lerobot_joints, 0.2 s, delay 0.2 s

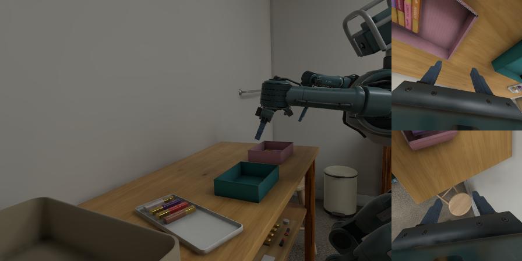R joints 121 77 -104 130 -93 86 -27, 402 -305 942, 39 -3 -92, 90 -17 39, 72. L joints 98 23 -89 104 76 -95 93, 479 59 904, 37 11 -92, -23 97 3, 69. Torso joints 266. Base. Camera 151 1135 1113, 50 -85 -15, -86 -50 -7
{"right_j1.pos": 121.4, "right_j2.pos": 76.7, "right_j3.pos": -103.7, "right_j4.pos": 130.0, "right_j5.pos": -93.1, "right_j6.pos": 85.8, "right_j7.pos": -27.1, "right_grip.pos": 66, "left_j1.pos": 98.3, "left_j2.pos": 22.6, "left_j3.pos": -89.4, "left_j4.pos": 104.3, "left_j5.pos": 76.0, "left_j6.pos": -95.1, "left_j7.pos": 93.2, "left_grip.pos": 63, "t1.pos": 266.0, "forward.pos": 0.0, "left.pos": 0.0, "turn_left.pos": 0.0}

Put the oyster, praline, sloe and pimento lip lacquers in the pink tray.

{"right_j1.pos": 121.6, "right_j2.pos": 76.6, "right_j3.pos": -103.5, "right_j4.pos": 129.9, "right_j5.pos": -92.8, "right_j6.pos": 86.1, "right_j7.pos": -27.1, "right_grip.pos": 66, "left_j1.pos": 98.7, "left_j2.pos": 36.8, "left_j3.pos": -90.4, "left_j4.pos": 105.0, "left_j5.pos": 76.1, "left_j6.pos": -97.3, "left_j7.pos": 91.1, "left_grip.pos": 63, "t1.pos": 263.9, "forward.pos": 0.0, "left.pos": 0.1, "turn_left.pos": 0.0}
